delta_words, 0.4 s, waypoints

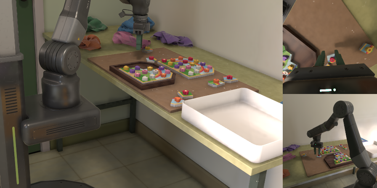R 13 547 1919, 0 100 -1, 14 1 99, 32. Base. Camera 632, 2 38 92, 100 -4 0

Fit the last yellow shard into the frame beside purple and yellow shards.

R right 41 down 12 away 150 tipaway 1 ccw 2 B500500500
